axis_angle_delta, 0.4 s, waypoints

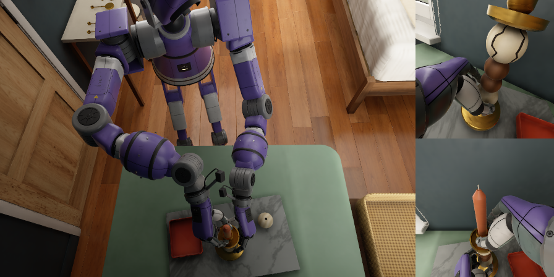R 691 19 1037, 26 50 -82, 88 -47 0, 12, tips 16 28 124, 16 66 125, 7 44 68, -10 41 59. L 691 25 862, 34 -63 -70, -88 -47 0, 29, tips 15 -17 124, 16 -77 125, 7 -45 63, -10 -43 56. Base. Camera 813 16 1828, -48 1 -88, 19 98 -9

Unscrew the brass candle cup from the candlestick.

right position: 0.2 0.0 -0.1; rotation: 0.01 0.00 1.00 32.2; gripper: 0.0; thumb: -0.1 1.4 -0.4; index: 0.2 -1.4 -0.4; middle: 0.0 0.0 -0.4; ring: 0.0 0.1 -0.2
left position: -0.1 0.0 -0.6; rotation: 0.40 0.91 0.00 0.5; gripper: 1.4; thumb: 0.0 -2.7 -0.6; index: 0.2 2.6 -0.6; middle: 0.0 0.0 0.0; ring: 0.0 0.0 0.0
base: 0.0 0.0 0.0
